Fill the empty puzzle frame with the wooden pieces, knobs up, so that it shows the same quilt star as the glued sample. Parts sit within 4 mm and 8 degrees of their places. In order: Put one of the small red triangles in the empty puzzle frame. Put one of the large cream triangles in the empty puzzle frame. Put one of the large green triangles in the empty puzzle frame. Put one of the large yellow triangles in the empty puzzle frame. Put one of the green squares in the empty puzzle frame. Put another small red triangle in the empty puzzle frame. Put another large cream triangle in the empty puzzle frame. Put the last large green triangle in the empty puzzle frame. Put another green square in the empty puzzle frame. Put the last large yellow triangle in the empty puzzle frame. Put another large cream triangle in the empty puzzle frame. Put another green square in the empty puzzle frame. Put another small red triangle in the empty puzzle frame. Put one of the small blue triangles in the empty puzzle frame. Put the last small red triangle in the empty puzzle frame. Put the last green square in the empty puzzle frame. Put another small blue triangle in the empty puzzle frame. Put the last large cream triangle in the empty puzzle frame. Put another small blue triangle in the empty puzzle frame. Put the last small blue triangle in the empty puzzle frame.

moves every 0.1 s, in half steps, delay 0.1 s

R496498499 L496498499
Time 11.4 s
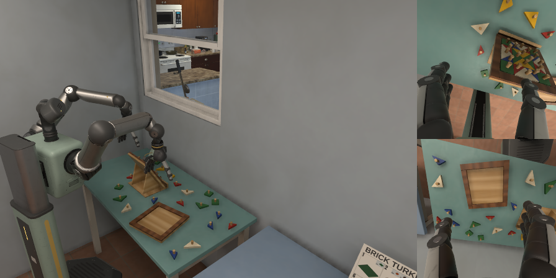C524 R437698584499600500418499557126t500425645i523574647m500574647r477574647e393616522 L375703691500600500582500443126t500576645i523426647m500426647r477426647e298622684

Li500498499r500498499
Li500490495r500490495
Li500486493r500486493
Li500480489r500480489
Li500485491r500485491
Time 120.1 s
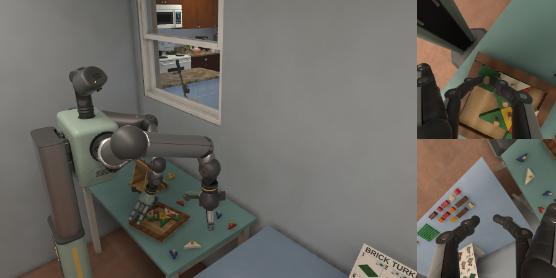C524 R500687476500600500489500599024t500479645i523603629m500520647r477603629e443588436 L413754575463593501525508597011t500515645i523402633m500487647r477406636e418649633

hold
hold
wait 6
L496510500
L496520500498500498500
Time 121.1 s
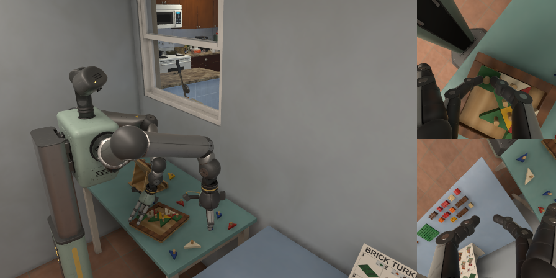C524 R500687476500600500489500599024t500479645i523603629m500520647r477603629e443588436 L413754575463593501525508597011t500515645i523402633m500487647r477406636e419649633

L496522500496500498500
L496520502
L496514500
L498508500
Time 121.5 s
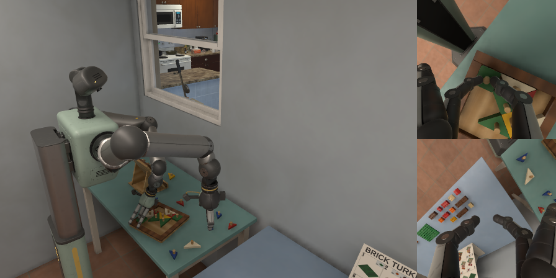C524 R500687476500600500489500599024t500479645i523603629m500520647r477603629e443588436 L413759575464593500525510596011t500515645i523402633m500487647r477406636e418652633

L498506500
L498506500
L496508500
L496510500
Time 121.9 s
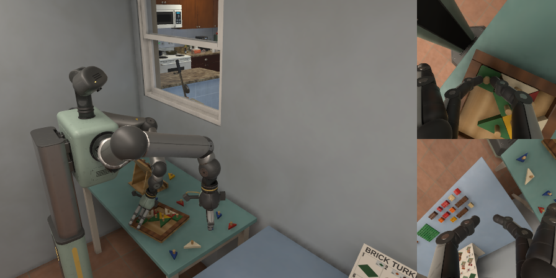C524 R500687476500600500489500599024t500479645i523603629m500520647r477603629e443588436 L413761575464593500525510596011t500515645i523402633m500487647r477406636e418653633

L494508498
L494506500
hold
hold
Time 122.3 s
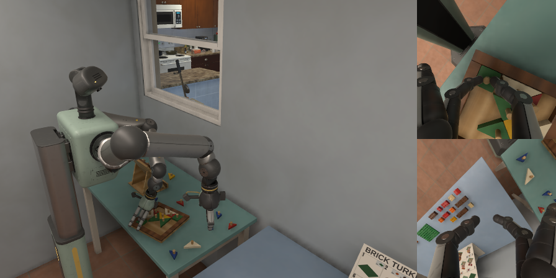C524 R500687476500600500489500599024t500479645i523603629m500520647r477603629e443588436 L412762575464593500525510596011t500515645i523402633m500487647r477406636e417654632

L498500500
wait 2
L496500500m500502499
L496502500t500499500m500501500
Lt500501500m500499500
hold
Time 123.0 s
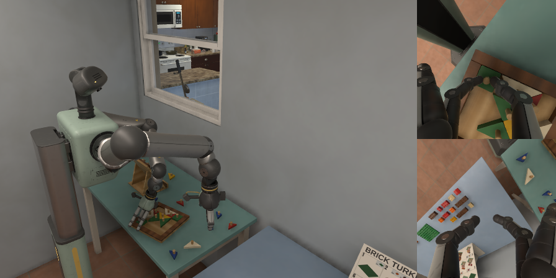C524 R500687476500600500489500599024t500479645i523603629m500520647r477603629e443588436 L412763575464593500525510596012t500515645i523402633m500486647r477406636e417655632

Lt500502500m500499500
L498498500t500502500m500499500
L498486500t500505501m500497500
L500472506t500507501i500499499m500495500r500497498
L512458523500496498500t500505500i500497497r500494496e500464522
L525452542500492498500i500496497r500493495e493452539
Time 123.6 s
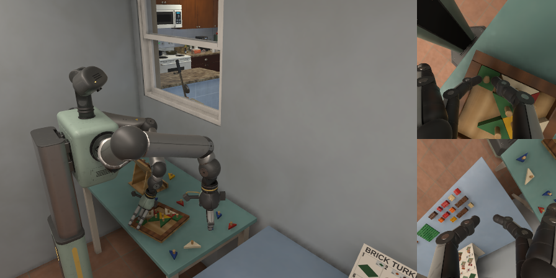C524 R500687476500600500489500599024t500479645i523603629m500520647r477603629e443588436 L413760575464593500525510596018t500519645i523402633m500483647r477406635e417653633

L541468571500486496500r500495496
L555488594500482496500
L562498608500480496500i500497498r500498498
L562500616500478494500
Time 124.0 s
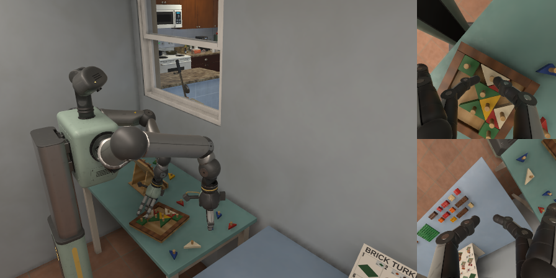C524 R500687476500600500489500599024t500479645i523603629m500520647r477603629e443588436 L422753590467594496515509598024t500522645i523399631m500481647r477399630e413645645

L560498616499480492500e471476544
L556498616499482492500
L554498619501482492500i500499499
L550500621501482492500
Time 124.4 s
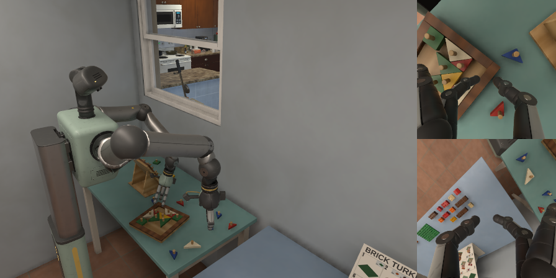C524 R500687476500600500489500599024t500479645i523603629m500520647r477603629e443587436 L436753615472596491501510600024t500522645i523398630m500481647r477397629e406640655

L543500623501482492500
L535500626501484490500
L527498628503486488500
L517498625503486488500
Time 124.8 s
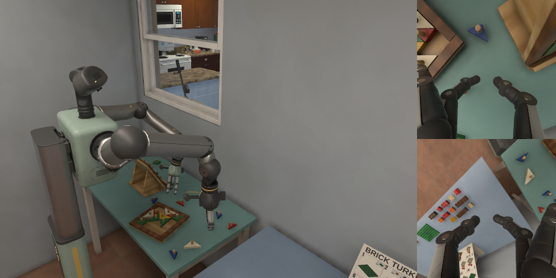C524 R500687476500600500489500599024t500479645i523603629m500520647r477603629e443587436 L446753643479597488488510599024t500522645i523399630m500481647r477397629e401639661

L501498626505486486500i500498498
L487498627505484486500
L471498628505482486500
L460502621505480486500
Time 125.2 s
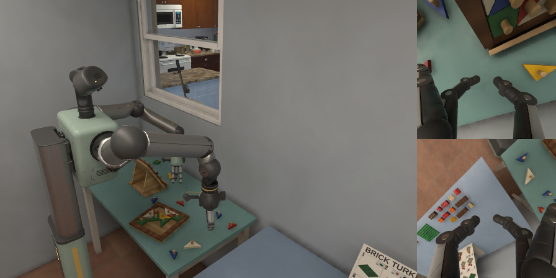C524 R500687476500600500489500599024t500479645i523603629m500520647r477603629e443587436 L448753671490599489478509597024t500522645i523399631m500481647r477397629e393639667

L457512607507478485500
L464522587505478490500
L476526558504484494500
L486524529502492496500
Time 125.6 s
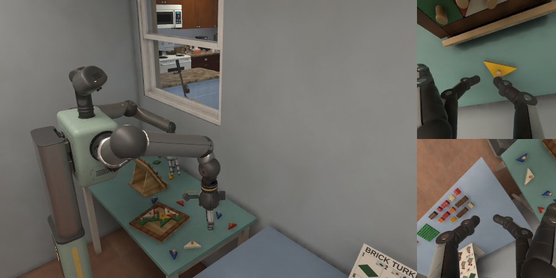C524 R500687476500600500489500599024t500479645i523603629m500520647r477603629e443587436 L440756695501600492463508593024t500522645i523399631m500481647r477397629e382642675

L495514510502496498500
hold
hold
hold
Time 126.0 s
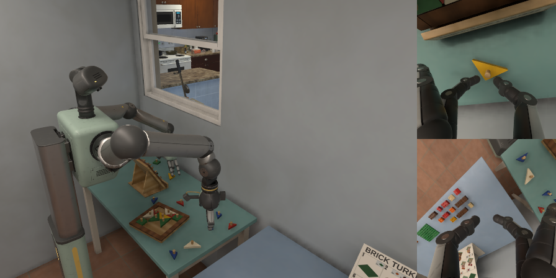C524 R500687476500600500489500599024t500479645i523603629m500520647r477603629e443587436 L439759699503600493459508591024t500522645i523399631m500481647r477397629e381645675

hold
hold
L496498498
hold
L498498498
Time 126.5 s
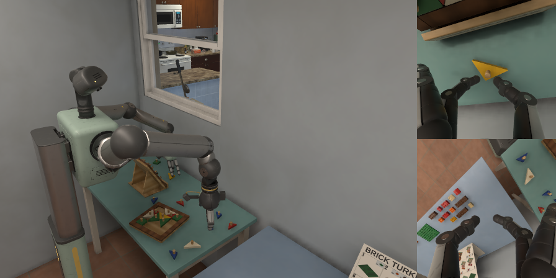C524 R500687476500600500489500599024t500479645i523603629m500520647r477603629e443587436 L439759699503600493459508591024t500522645i523399631m500481647r477397629e381645675

hold
hold
hold
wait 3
L498508500
